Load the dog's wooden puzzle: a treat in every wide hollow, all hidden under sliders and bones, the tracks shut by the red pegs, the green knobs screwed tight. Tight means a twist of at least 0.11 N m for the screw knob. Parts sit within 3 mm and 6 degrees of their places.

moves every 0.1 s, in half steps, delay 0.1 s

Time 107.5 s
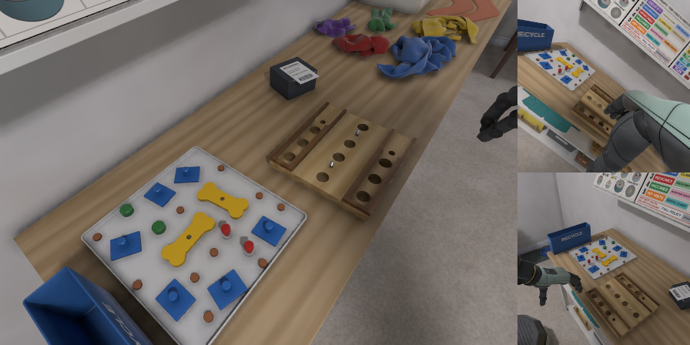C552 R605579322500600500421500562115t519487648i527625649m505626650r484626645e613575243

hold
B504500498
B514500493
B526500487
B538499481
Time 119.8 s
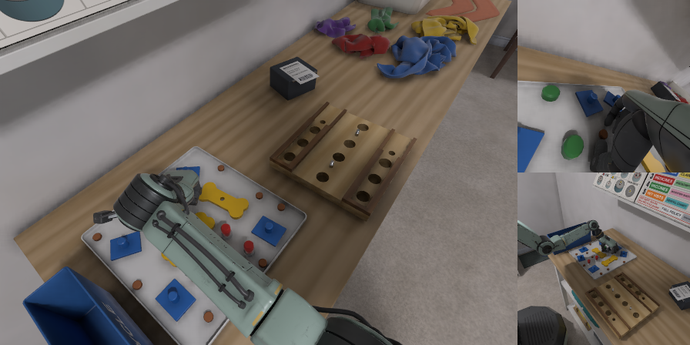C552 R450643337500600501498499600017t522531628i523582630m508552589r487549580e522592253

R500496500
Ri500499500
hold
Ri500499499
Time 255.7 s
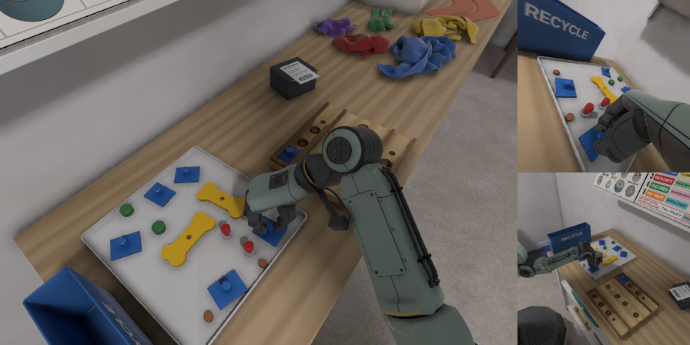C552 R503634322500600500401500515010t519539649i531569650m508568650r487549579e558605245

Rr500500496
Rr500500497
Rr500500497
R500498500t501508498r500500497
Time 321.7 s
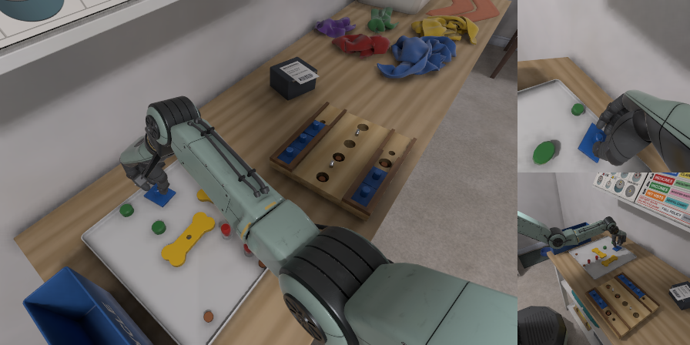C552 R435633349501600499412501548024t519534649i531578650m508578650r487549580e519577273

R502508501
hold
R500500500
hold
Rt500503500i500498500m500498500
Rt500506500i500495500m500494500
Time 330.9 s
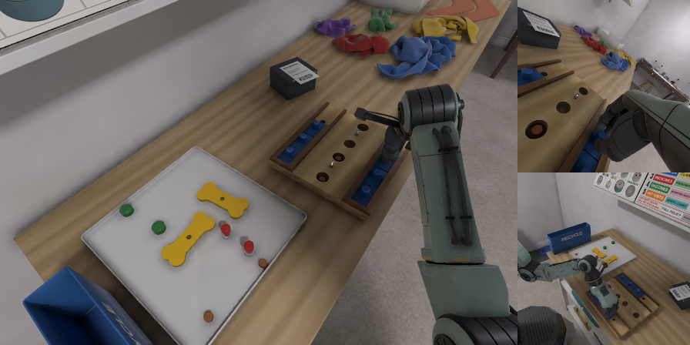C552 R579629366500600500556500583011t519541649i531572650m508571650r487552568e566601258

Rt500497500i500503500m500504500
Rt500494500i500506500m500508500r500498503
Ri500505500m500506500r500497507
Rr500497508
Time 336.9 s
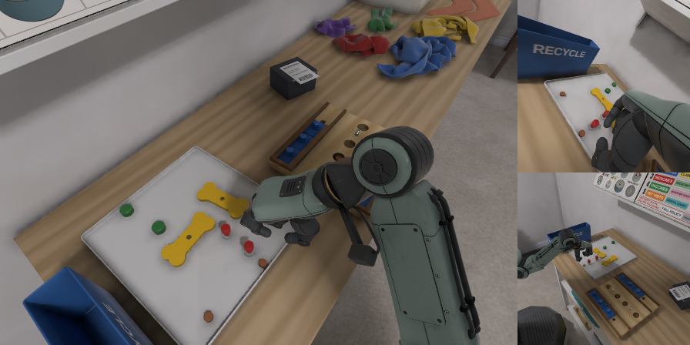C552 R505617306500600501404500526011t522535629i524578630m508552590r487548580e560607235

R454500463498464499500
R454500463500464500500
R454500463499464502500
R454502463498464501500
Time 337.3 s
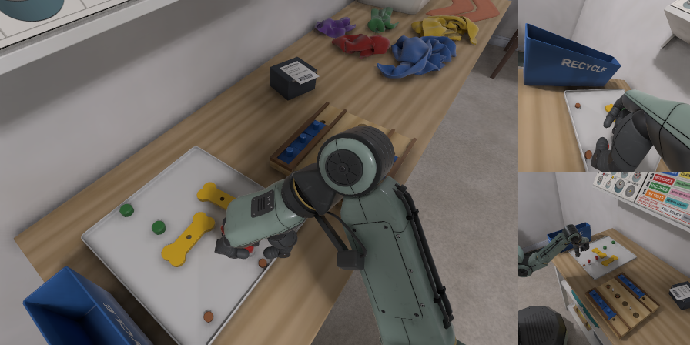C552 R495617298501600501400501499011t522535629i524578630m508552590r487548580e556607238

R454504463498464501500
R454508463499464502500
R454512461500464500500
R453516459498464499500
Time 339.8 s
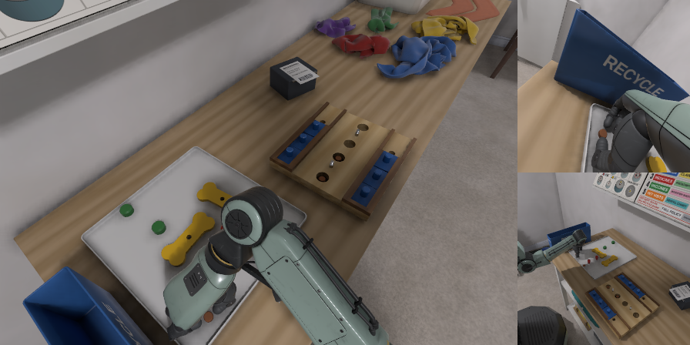C552 R472642279500600500415500448011t522535629i524578630m508552590r487548580e550606237

Rt500502500i500499500
Rt500505500i500495500
hold
Ri501495500
Ri501495500
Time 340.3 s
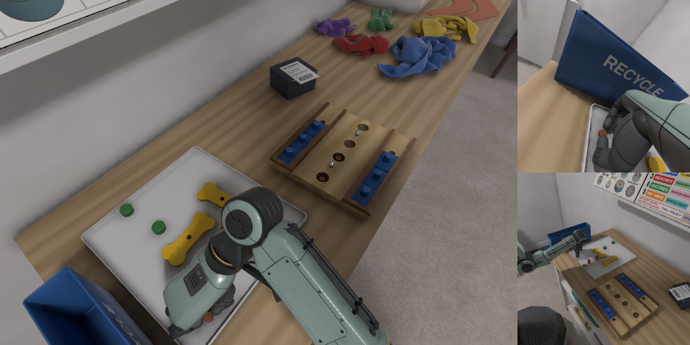C552 R472642279500600500415500448005t522539629i524574630m508552590r487548580e550606236

Rt500501500i501495500
Rt500501500i500495500
Rt500499499i500499499m500500499r500500499
Rm500500497r500500497
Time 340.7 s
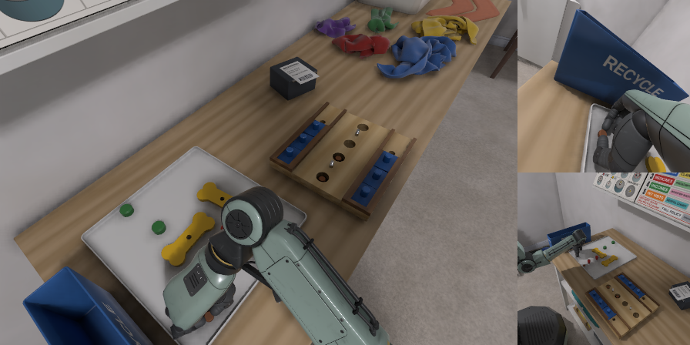C552 R472642279500600500415500448003t522539629i524570631m508552590r487548580e550606236

Rt500503499i500497499m500500496r500500496
Rt500503500m500500496
Rm500500497r500501497
Rm500500497
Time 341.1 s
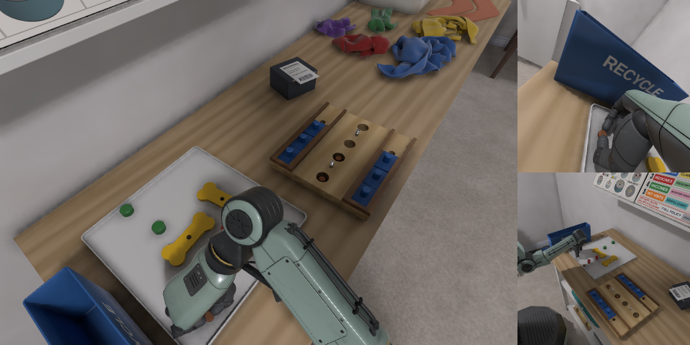C552 R472642279500600500415500448003t522539629i524569631m508552585r487549576e550606236

Rr500501498
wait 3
R500500500
R500496500
R500492500
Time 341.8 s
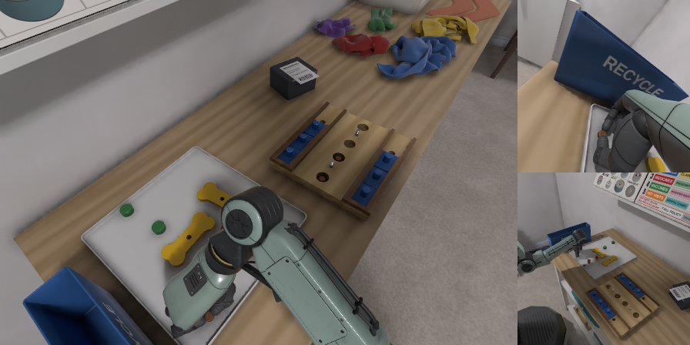C552 R472642279500600500415500448003t522539629i524569631m508552583r487550574e550606236

R500478500
R501462502
R503436513
R509420527
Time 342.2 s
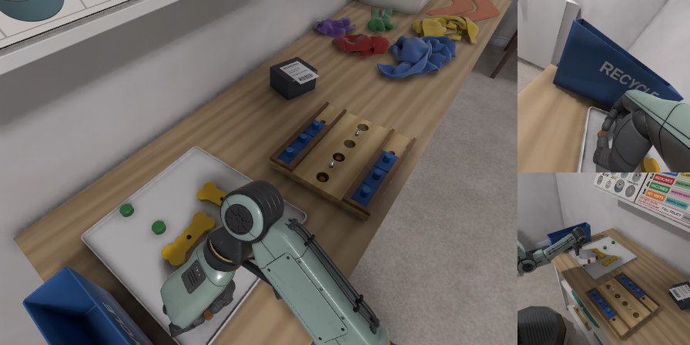C552 R472637279500600500415500448003t522539629i524569631m508552583r487550574e549606237

R521430555498508499500
R530452580498514499500
R536476597499520498500
R539492601501524498500
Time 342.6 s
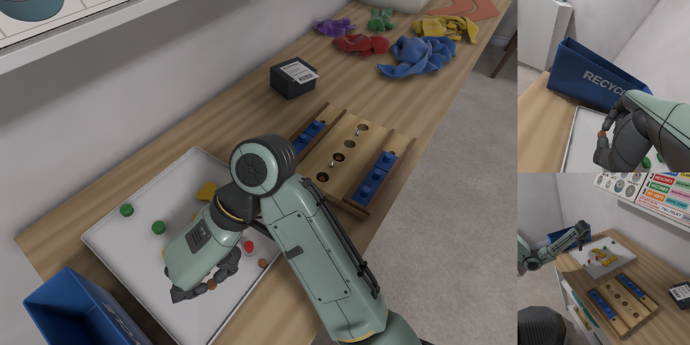C552 R476622291499600500412499453003t522539629i524569631m508552583r487550574e546603247

R542498600500526500500
R544500599500526500500
R547500597502526499500
R552500594502526499500
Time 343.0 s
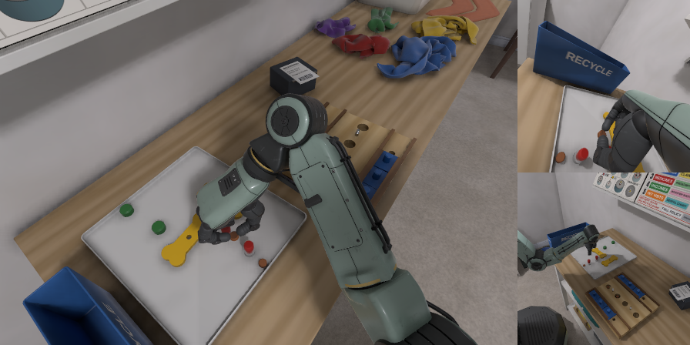C552 R486621313499600499405499470003t522539629i524569631m508552583r487550574e548599257

R556500593502526499500
R559500590502526499500
R564500587502526499500
R566500586502526501500
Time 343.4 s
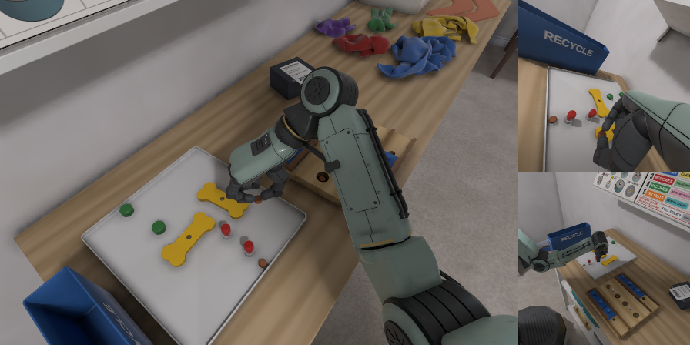C552 R498621333500600499401500489003t522539629i524569631m508552583r487550574e552595266

R571500583502526501500
R574500580502528499500
R578500574502528499500
R580500571502526499500
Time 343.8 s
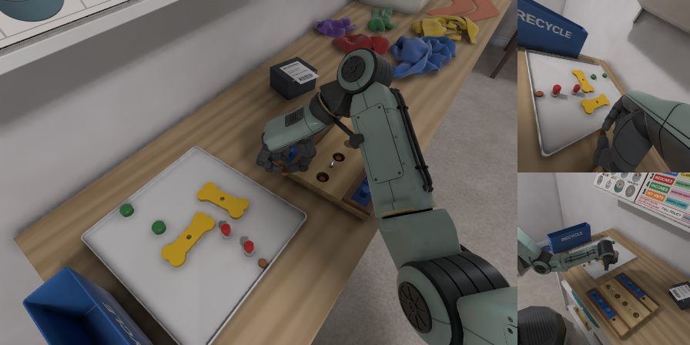C552 R513621351499600499400499510003t522539629i524569631m508552583r487550574e558591274

R583500570502526499500
R586502566501526498500
R587500562501526498500
R587500560502526499500
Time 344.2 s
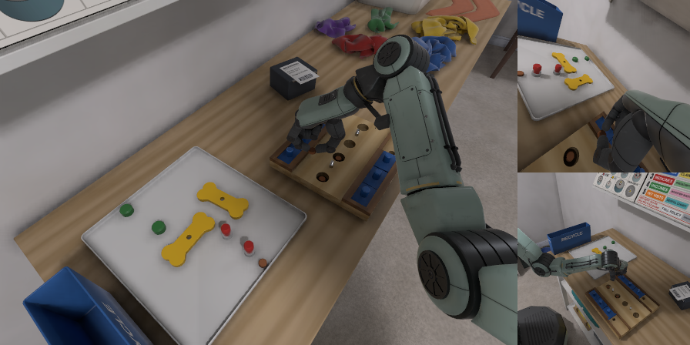C552 R532621366500600499404500529003t522539629i524569631m508552583r487550574e565587280

R588504559502524499500
R586510558502522499500
R573518551502516501500
R556524540502510501500
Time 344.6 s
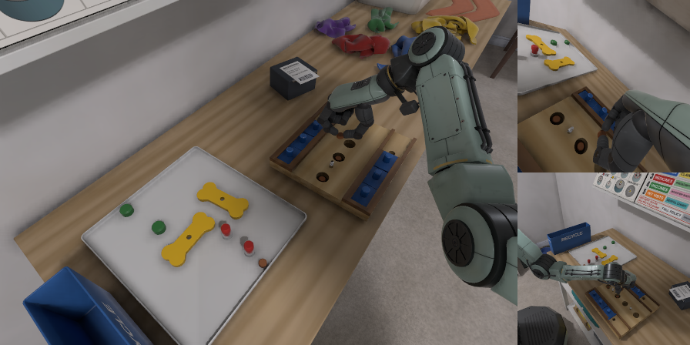C552 R551623379500600499411500546003t522539629i524569631m508552583r487550574e573581286

R533524525
R513520512
R503512503
R500504500
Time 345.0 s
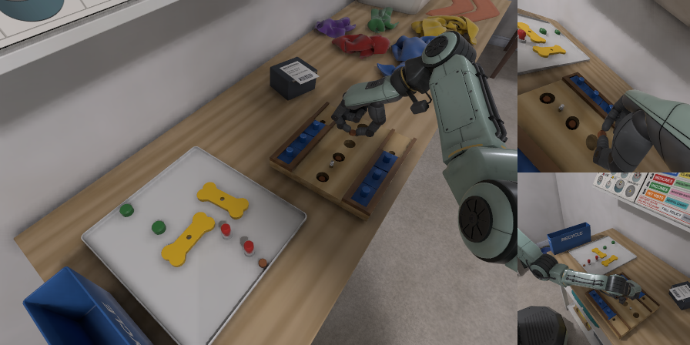C552 R560627386499600499413500550003t522539629i524569631m508552583r487550574e577577290

R498500499501500498500
hold
hold
hold
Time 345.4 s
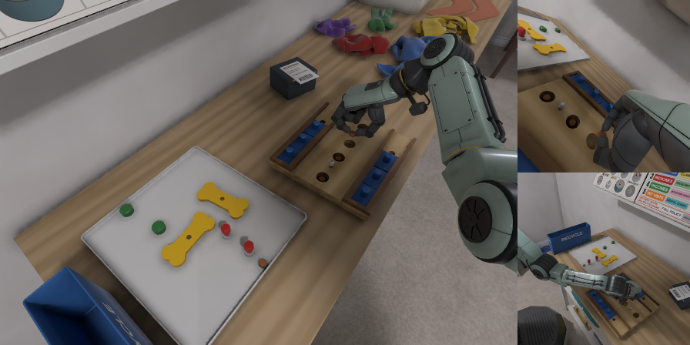C552 R560628386500600500413500550003t522539629i524569631m508552583r487550574e577577290

hold
R501514498
R501528498
R499536498
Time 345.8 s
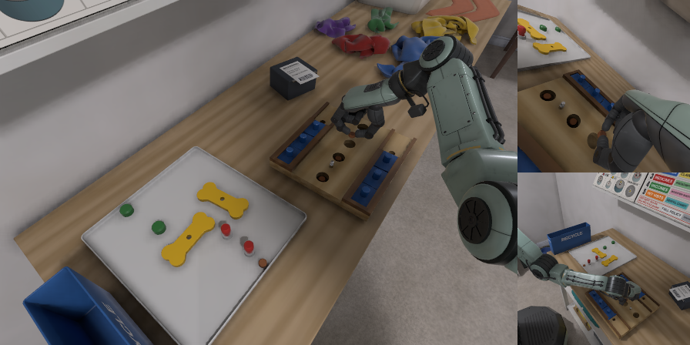C552 R560630385500600500413500550003t522539629i524569631m508552583r487550574e577577290

R498534499
R499526498
R500516500
hold
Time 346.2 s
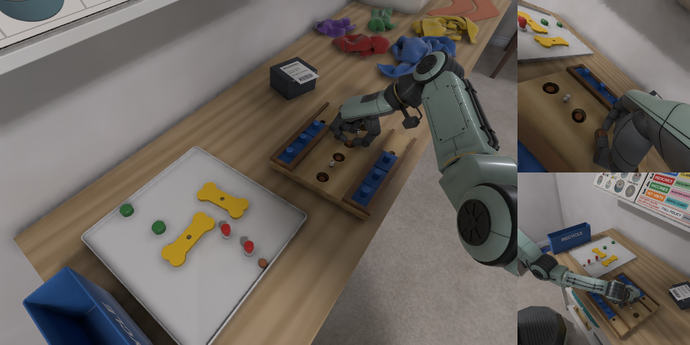C552 R560637385500600500413500550003t522539629i524569631m508552583r487550574e577578290

hold
hold
Rt500502499
Rt500501500i500499500
Rt500499500i500501500
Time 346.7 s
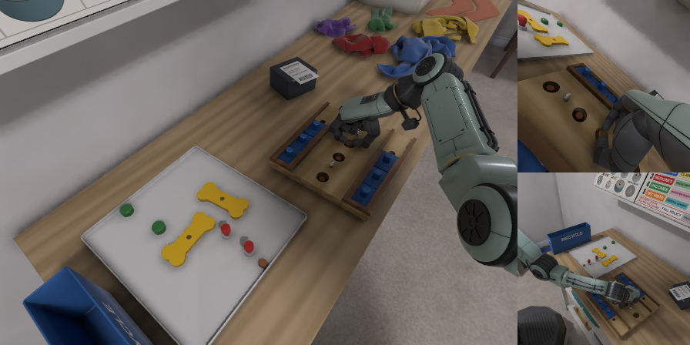C552 R560637385500600500413500550003t522539629i524569631m508552583r487550574e577578290

hold
Rt500498500i500502500
Rt500497500i499505500m500500503r500499502
Rt500494500i499508499r500499504
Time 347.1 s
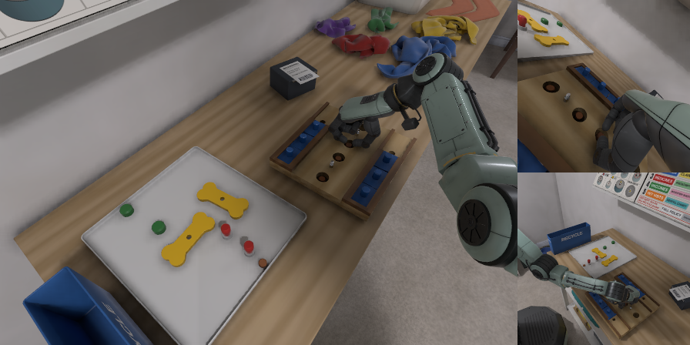C552 R560637385500600500413500550004t522538629i524571631m508552583r487550574e577578290

Rt500496499r500499505
Rt500499500m500500503
Rt500501500r500500502
Rm500500503r500500501
hold
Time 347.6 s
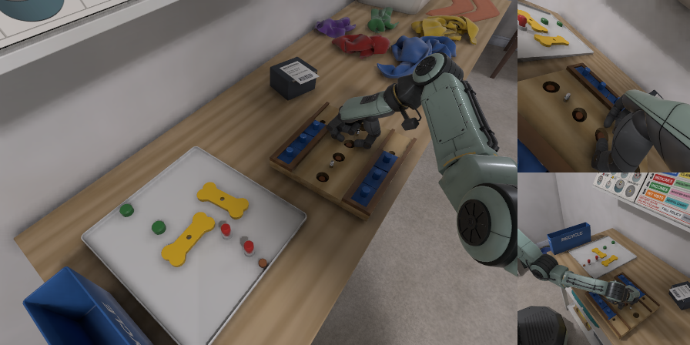C552 R560637385500600500413500550012t522534629i523578630m508552588r487549579e577578290

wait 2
R500498500
R500490500
R500478500
R501460498
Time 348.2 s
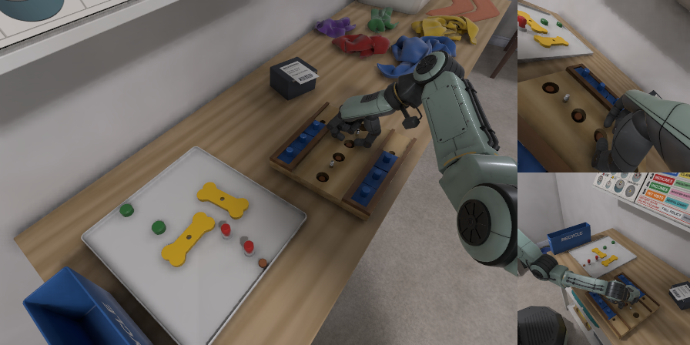C552 R560636385500600500413500550011t522534629i523578630m508552589r487548579e577578290

R501448498
R500456500
R500470500
R500486500
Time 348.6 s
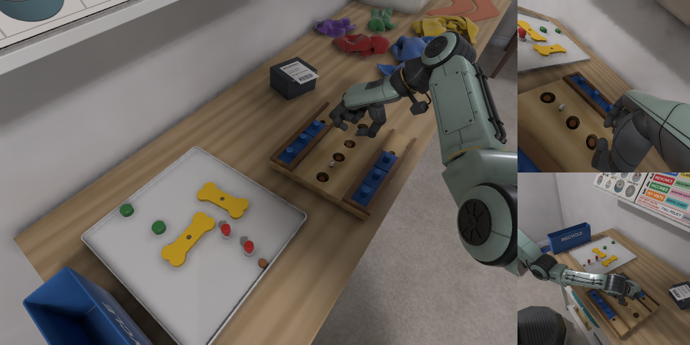C552 R560626385500600500413500550011t522534629i523578630m508552589r487548579e577578290

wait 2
Ri500500501
Rt501497505i499504507
Rt501484515i497519517
Rt500469520i496536518
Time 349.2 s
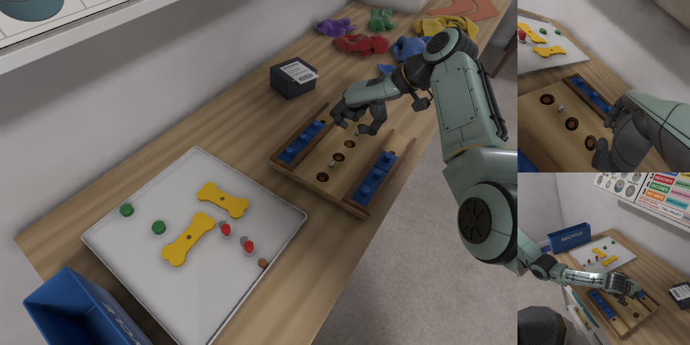C552 R560625385500600500413500550012t522534630i523580632m508552589r487548579e577577290

Rt498461514i498536511
Rt498470505i500527501
Rt498483499
Rt498492498
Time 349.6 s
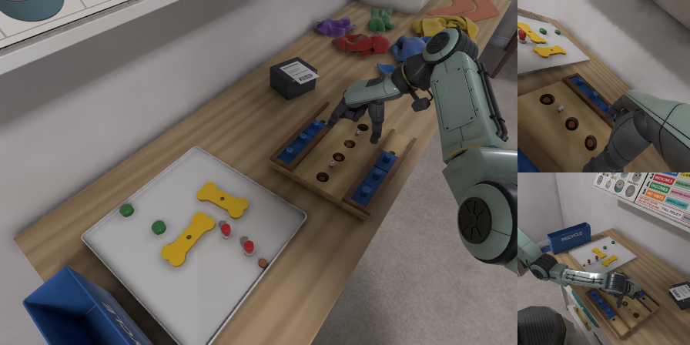C552 R560625385500600500413500550073t521495650i519621650m508552589r487548579e577577290

Rt499496499
hold
R498498499t500501501i500498501
R493486496500502500500t500505501i500495501
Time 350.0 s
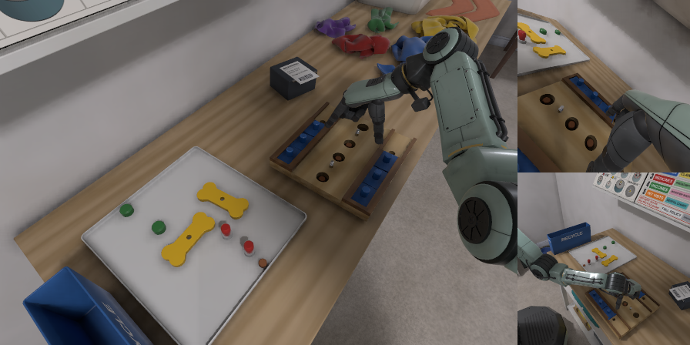C552 R560625385500600500413500550081t520487648i520623649m508552589r487548579e577577290

R482474491500504500500t500509501i500491501
R461470481500514500500t500511501i500490500
R444472471500526500500t500510501i500490500
R436482467500532500500i500490500
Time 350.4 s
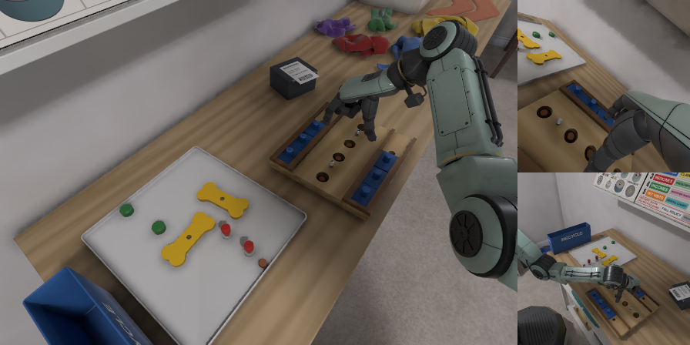C552 R554620382500600500417500557067t520496649i520612650m508552589r487548579e575580287

R436490469500536500500t500504499i500490500
R436494469499536502500t499502498i499489500
R438498469499536502500t499506499i499489500
R438500469500536500500t500508500i500489500
